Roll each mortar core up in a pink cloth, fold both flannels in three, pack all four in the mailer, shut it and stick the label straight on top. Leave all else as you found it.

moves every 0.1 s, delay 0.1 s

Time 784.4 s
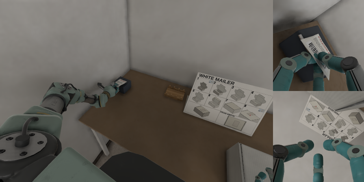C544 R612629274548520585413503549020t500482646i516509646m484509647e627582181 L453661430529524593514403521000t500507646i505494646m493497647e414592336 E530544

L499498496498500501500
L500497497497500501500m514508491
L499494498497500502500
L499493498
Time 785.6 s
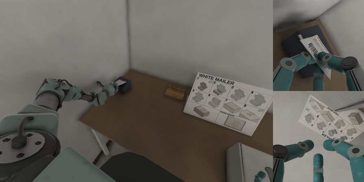C544 R617626275547521586412504547020t500482646i516509646m484509647e633579181 L457654429528531591517405527000t500507646i505494646m494496647e415584337 E530544

R492498518489489496500 L498463493495500503500e481464501
R491497521487487495500 L502461487495500503500
R491497522487486495500 L508465481
R492497520489487496500 L515472475498499501500
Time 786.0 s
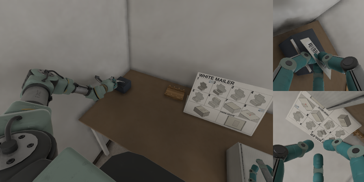C544 R615625282537530588407515534020t500482646i516509646m484509647e635576184 L457643426526537589520407532000t500507646i505494646m494496647e409572337 E530544

R492497517490489497500 L521477471499498501500
R493498515491490497500 L526481469499498501500
R493498514491491497500 L528483468499498501500
R494499514492491497500 L529486468
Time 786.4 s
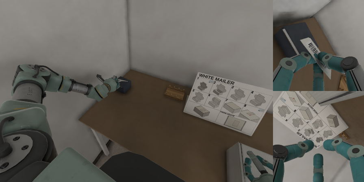C544 R612625289526540588404522519020t500482646i516509646m484509647e636573187 L465635416524538589521408534000t500507646i505494646m494496647e405567336 E530544

R494498514491491497500 L530488468499498500500e509499506
R493498516491490496500 L531490468e515501509
R493498518490489496500 L531491468
R492499519489489496500 L530493468500499501500
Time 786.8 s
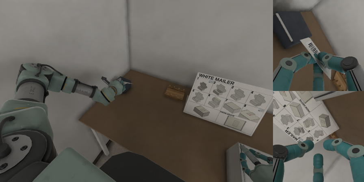C544 R609625294518548586404528505020t500482646i516509646m484509647e638570192 L475631405522540589520409535000t500507646i505494646m494496647e407566337 E530544

R492499519489489496500 L530493468
R491498519489489496500 L531493468499498500500
R492498518489488496500 L531493468
R492498518489488496500e503480533 L531494468
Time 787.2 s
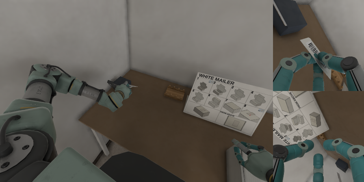C544 R606626301510559580406532488020t500482646i516509646m484509647e639567200 L486629394521540589520409536000t500507646i505494646m494496647e412569340 E530544

R492499518490489496500e502479535 L531494468500499501500
R492500519490489496500 L531494468
R491500519489489496500 L531494469500499500500e534515509
R492500519489489496500 L531495469500499500500
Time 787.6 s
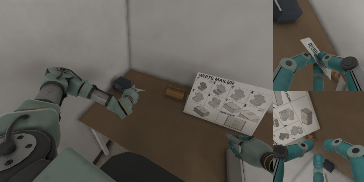C544 R603626308502568573411534471020t500482646i516509646m484509647e640560211 L497628383519541589521409537000t500507646i505494646m494496647e422574343 E530544

R492499518489489496500 L531495469
R492500518490489496500 L532495468499499500500
R491500518490489496500 L532495469
R491501518490490496500e490479538 L532495469500499500500
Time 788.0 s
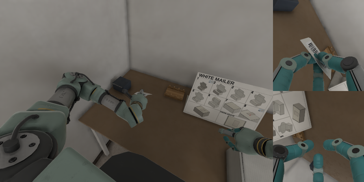C544 R600627314496577563417533455020t500482646i516509646m484509647e639551224 L508626372519542589520410538000t500507646i505494646m494496647e433581344 E530544

R492500519490490496500e489484536 L532496469
R492501519490490496500e487489536 L532496469500499500500
R491501518490489496500e487491535 L532496469e540531488
R491502518490489496500e485491535 L532497470
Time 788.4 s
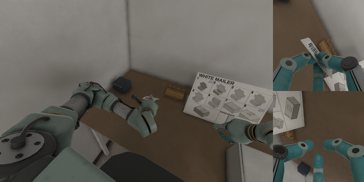C544 R597628321493585553425531441020t500482646i516509646m484509647e635545236 L520625362518542589520410539000t500507646i505495646m494496647e446592342 E530544

R491500518490489496500e485494533 L533496470
R491501518490490496500e484499533 L533497470
R491502517490490496500e483501532 L533497470e538541466
R491502517490490496500 L533497471500499500500e537541461
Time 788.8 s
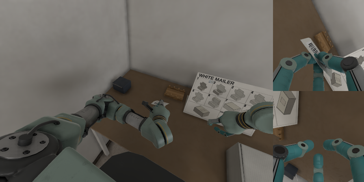C544 R594630327491591541435526428020t500482646i516509646m484509647e630542247 L532625351517542589520410539000t500507646i505495646m494496647e460605335 E530544

R491501518490490496500 L533497471e537536459
R491502518490490496500 L533497471e538527462
R491503517491490496500 L532498472e536520465
R492502514492491497500 L528498476e531514472
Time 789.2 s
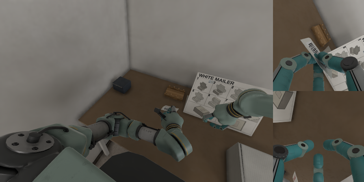C544 R592631334491596528446519418020t500482646i516509646m484509647e623542258 L544624342516543589520410539000t500507646i505495646m494496647e473619320 E530544

R493501511494493498500 L521498482e523508479
L512499489
hold
R499498500500500499500 L500498498
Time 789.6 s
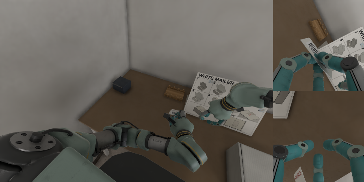C544 R590632337491597521453514413020t500482646i516509646m484509647e618543265 L551624336516542589520410539000t500507646i505495646m494496647e482624310 E530544

hold
hold
hold
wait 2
L498499500
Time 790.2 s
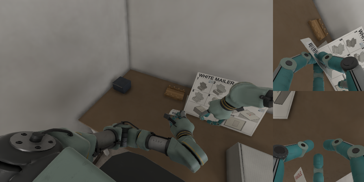C544 R590632337492598521453515413020t500482646i516509646m484509647e618543266 L551624336517542589520410539000t500507646i505495646m494496647e482624310 E530544

hold
hold
hold
hold
B500496500
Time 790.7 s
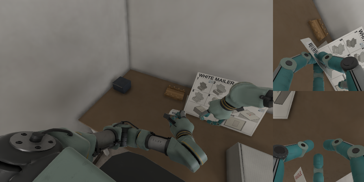C544 R590632337492597521453515413020t500482646i516509646m484509647e618543266 L551624336517542589520410539000t500507646i505495646m494496647e482624311 E530544

B499490500
R500499498 B498482500
B497475500
B496467500
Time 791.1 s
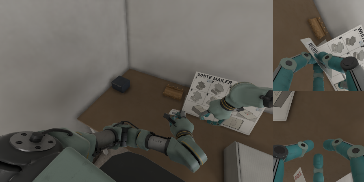C545 R592636334492598520453515413020t500482646i516509646m484509647e619547262 L553629333517542589519410539000t500507646i505495646m494496647e483628308 E530544

B495461500
B494455500
B494450499
B494446500
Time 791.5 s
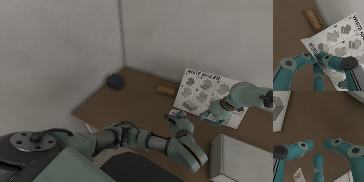C544 R591629334492598521453515413020t500482646i516509646m484509647e616540264 L552622333517542589520410539000t500507646i505495646m494496647e481621310 E530544

B493442500
B492439500
B492437499
B492435499
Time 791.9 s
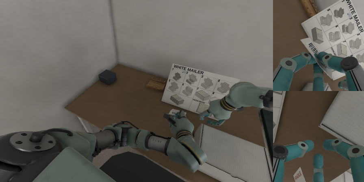C544 R593636331492598521453515413020t500482646i516509646m484509647e618547261 L554629330517542589520410539000t500507646i505495646m494496647e482628306 E530544

B492435500
B493436500
B493437500
B493439500
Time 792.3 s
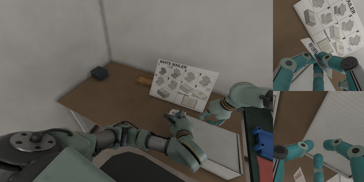C545 R593633331492597521453515413020t500482646i516509646m484509647e617545262 L554626330517542589520410539000t500507646i505495646m494496647e481625307 E530544

B493442500
L497498499500500500500 B493446499
R497498499 B494451500
B495457500
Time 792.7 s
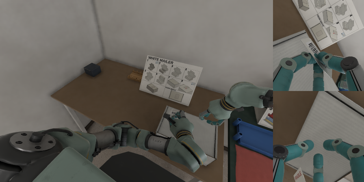C544 R589632335492597521453515413020t500482646i516509646m484509647e614544265 L550625334517542589520410539000t500507646i505495646m494496647e478624311 E530544

B496463500
B496469500
L498499501 B497476500
B498483500
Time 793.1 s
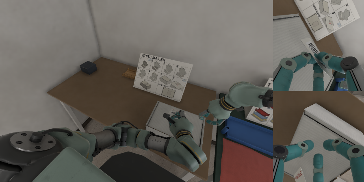C544 R591632336492597521452515413020t500482646i516509646m484509647e616543266 L552625335517542589520410539000t500507646i505495646m494496647e481624311 E530544

B499491500
hold
hold
E498500
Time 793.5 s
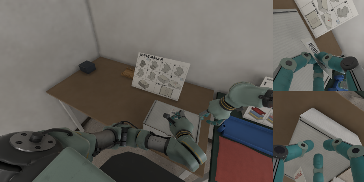C545 R589634336492597521453515413020t500482646i516509646m484509647e616546265 L550627335516542589520410539000t500507646i505495646m494496647e480626310 E530544

E483504
E455512
E424520
E404526
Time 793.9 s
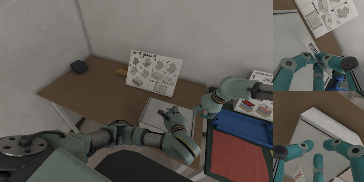C546 R583634342491598520459515410020t500482646i516509646m484509647e616545273 L545627339511542590517410540000t500507646i505495646m494496647e477626309 E524546

E403526
E424520
Li490509492m513508491
hold
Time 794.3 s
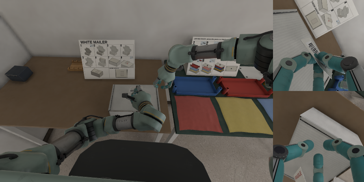C551 R533631366484597515496515401020t500482646i516509646m484509647e589542314 L499624348476542587501410544000t500507646i505495646m494496647e447623295 E502551

Li491509492m512508491
hold
Lt500490494m511508491
Li492509493
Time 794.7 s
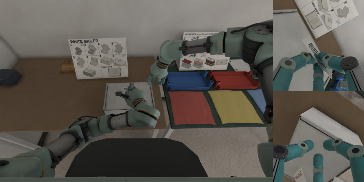C552 R524631368483597514503515401020t500482646i516509646m484509647e583542320 L491623348470542585498410544000t500507646i505495645m494496646e443623291 E500552

hold
L499499499
L499501501499500502500i491509493
L498504503499500503500m512508492
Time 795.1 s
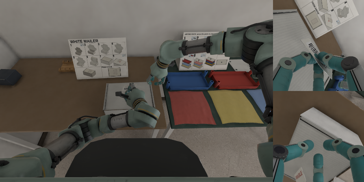C552 R524631368483597514503515401020t500482646i516509646m484509647e583542320 L491623348470542585498410544000t500507646i505495645m494496645e443623291 E500552

L497507506498500505500e499497504
L497509507497500506500i490509493e499497504
L497510508497500507500m513508492e499497504
L497509508497501507500e499495505
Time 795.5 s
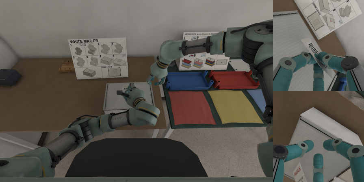C552 R524631368483597514503515401020t500482646i516509646m484509647e583542320 L490626350467543584503411546000t500507646i505495645m494496646e443622292 E500552

L496509508497501507500i489509493e498495506
L496509507497501506500e499495506
L497508506497500505500
L498505504498500503500
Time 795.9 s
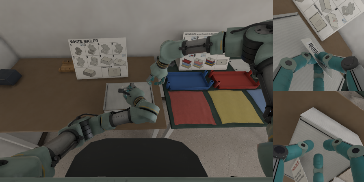C552 R524631368483597514503515401020t500482646i516509646m484509647e583542320 L489630354464543583511414549000t500507646i504495645m494497646e443621293 E500552

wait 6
L500498499
hold
hold
L500500498
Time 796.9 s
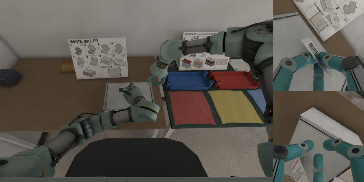C552 R524631368483597514503515401020t500482646i516509646m484509647e583542320 L489631355463543582513415551000t500507646i504495645m494497646e443621294 E500552

L500502498
L501505498
L501506499500501500500
L501506498
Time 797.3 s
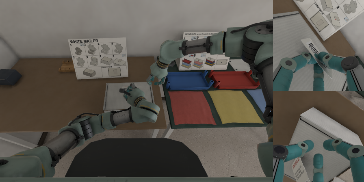C552 R524631368483597514503515401020t500482646i516509646m484509647e583542320 L489633354463543582513415551000t500507646i504495645m494497646e443621294 E500552

L500506497
L500507495
L499506494
L499506493
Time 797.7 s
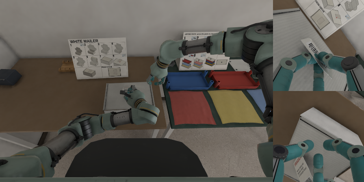C552 R524631368483597514503515401020t500482646i516509646m484509647e583542320 L490635354464544582513415551000t500507646i504495645m494497646e443621293 E500552

L499506493
L500506494
L500506494
L499506494
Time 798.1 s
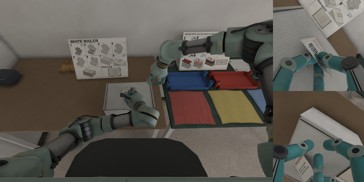C552 R524631368483597514503515401020t500482646i516509646m484509647e583542320 L489638352464543583513415551000t500507646i504495645m494497646e442622292 E500552

L499507494
L499507495
L500507496
L500505496
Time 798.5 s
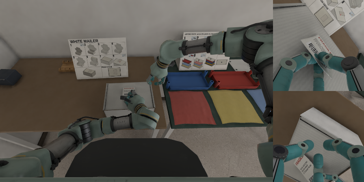C552 R524631368483597514503515401020t500482646i516509646m484509647e583542320 L489641350464543583513415551000t500507646i504495645m494497646e442623291 E500552

L499504497
hold
hold
hold
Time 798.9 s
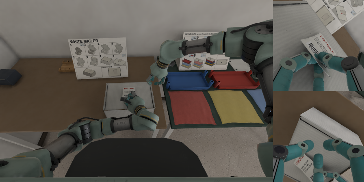C552 R527632372483597514503515401020t500482646i516509646m484509647e586543324 L492643354464543583513415551000t500507646i504495645m494497646e445624294 E500552

R492500500500500498500t500495500i504502500m496503500
R483501502499500497500t500489500i509506500m491506500
R470503505498500494500
R461504508497500493500
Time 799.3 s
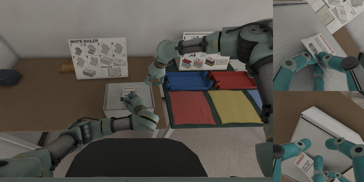C552 R523632373485598513503514401033t500475646i521512646m479512647e583543325 L492643354464543583513415551000t500507646i504495645m494497646e444624294 E500552

R455506509497500492500
R454507509497500491500
R454508508498500492500i501500500m499500500e433518505
R456509506498500493500e434520501
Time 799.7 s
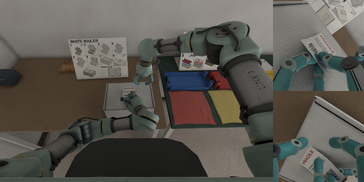C552 R506634373495599509504509401041t500471646i525515646m475514647e561546325 L489642350464544582513415551000t500507646i504495645m494497646e442623290 E500552

R462510504e444520498
R469511501499500497500e456523495
R477511500e469522494
R482511498e477519494
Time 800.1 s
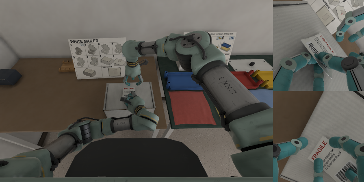C552 R493638374500600507505507400042t500471646i525514647m475514647e542552325 L490642350464544582513415551000t500507646i504495645m494497646e442623290 E500552

R487511498e481516495
R489512497
R493509498
R496507498
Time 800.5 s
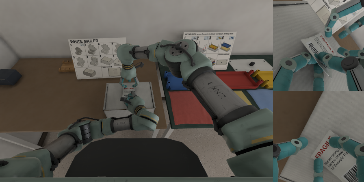C552 R488643374501600506505506400042t500471646i525514647m475514647e535557324 L490642350464544582513415551000t500507646i504495645m494497646e442623290 E500552

R500506498
R501505498
R501504498
R501502498
